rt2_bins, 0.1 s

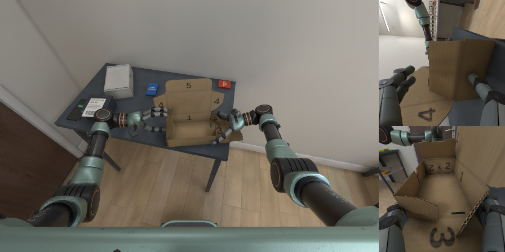R 558 -105 810, -5 94 -34, 100 5 0, 126, tips 0 -80 143, 12 79 144, -12 76 146. L 542 106 880, 8 -98 -18, -2 17 -98, 104, tips 0 61 146, 12 -60 147, -12 -60 147. Base. Head 0 55. Camera 126 0 1444, 57 0 -82, 0 -100 0

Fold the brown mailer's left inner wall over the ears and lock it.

0 128 128 128 128 128 128 2 128 128 128 128 128 128 128 128 128 128 128 128 128 128 128 55 128 123 128 128 131 128 128 131 128 128 128 128 128 128
